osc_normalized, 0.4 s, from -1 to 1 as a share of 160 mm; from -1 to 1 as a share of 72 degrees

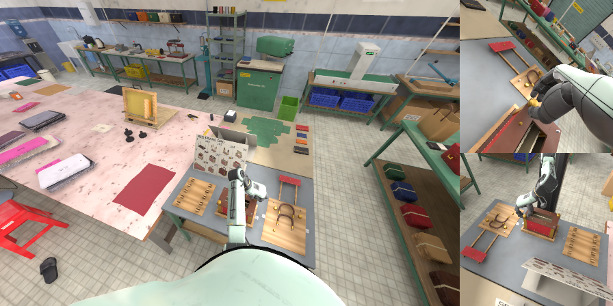R 587 65 158, 0 -1 -100, 31 -95 1, 22, tips 19 35 148, 31 76 149, 8 76 149, -13 52 68. Base. Head 23 46. Camera 105 32 1011, 64 27 -72, 39 -92 0

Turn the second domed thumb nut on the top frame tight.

[-0.003, 0.001, -0.001, 0.006, 0.002, 0.471, 0.51, 0.001, -0.007, 0.004, 0.000, 0.007, 0.000, 0.000, 0.007, 0.000, 0.000, -0.019, 0.044, 0.000, 0.000, 0.000, 0.000, 0.000]
